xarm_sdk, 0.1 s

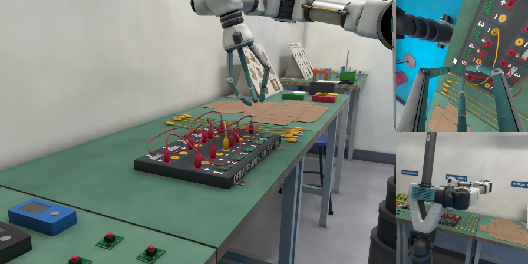R 408 -22 940, -30 -10 -95, 94 -17 -28, 23, tips 0 -18 199, 16 9 200, -16 9 199. Base. Camera 108 947 1102, 42 -87 -25, -90 -44 1
arm.set_servo_cartesian([407.8, -21.6, 939.6, -163.4, 8.2, 82.5])
arm.set_gripper_position(113)
arm.move_thumb(0.0, -17.5, 199.3)
arm.move_index(15.9, 9.2, 199.9)
arm.move_middle(-15.9, 8.8, 199.4)
base.move(0.0, 0.0, 0.0)

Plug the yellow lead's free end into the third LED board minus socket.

arm.set_servo_cartesian([394.1, -75.6, 943.9, -155.4, 8.5, 91.1])
arm.set_gripper_position(114)
arm.move_thumb(0.0, -18.0, 199.1)
arm.move_index(15.8, 9.3, 199.9)
arm.move_middle(-15.7, 9.5, 199.8)
base.move(0.0, 0.1, 0.0)
